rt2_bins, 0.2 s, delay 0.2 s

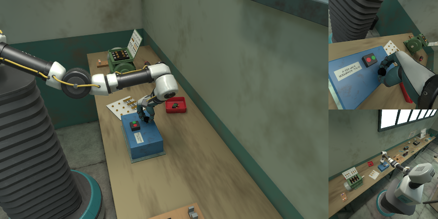R 480 -397 104, 0 0 -100, -23 97 0, 21, tips 15 28 124, 24 63 126, 6 64 125, -10 43 56, -22 42 51. Base. Camera 79 -1080 747, 47 65 -60, 80 -59 -1

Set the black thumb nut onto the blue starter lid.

0 128 127 126 128 128 128 240 128 128 128 128 128 128 128 128 128 128 128 128 128 128 128 128 128 128
